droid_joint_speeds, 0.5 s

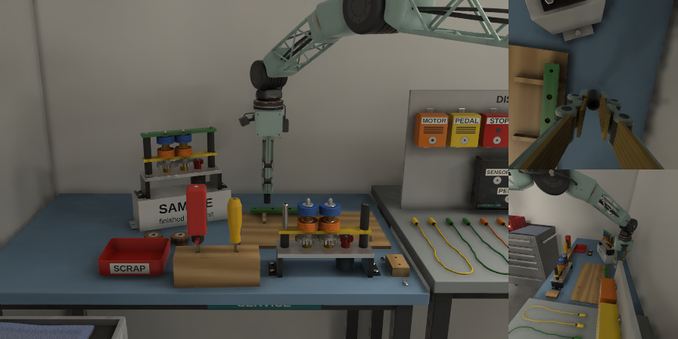R joints -2 80 39 0 61 -59, 1112 40 44, 1 0 -100, 87 -49 0, 19. Torso joints 328. Camera -236 840 563, 84 -47 -29, -49 -87 0

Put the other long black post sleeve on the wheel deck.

[-0.07, -0.43, 0.81, 0.00, -0.38, 0.07, 0.94, 0.000]
